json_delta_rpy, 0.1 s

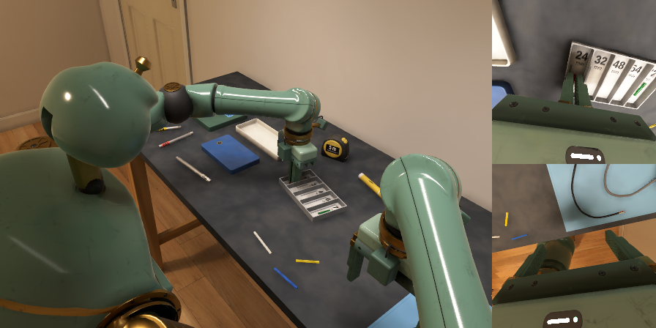R 469 -323 150, 0 0 -100, 0 -100 0, 110. L 677 98 15, 0 0 -100, -19 -98 0, 7. Camera 87 -502 659, 48 66 -58, 81 -59 0

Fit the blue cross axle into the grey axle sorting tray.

{"left": {"position": {"x": 0.6, "y": -0.1, "z": 3.2}, "grip": 0.17}}
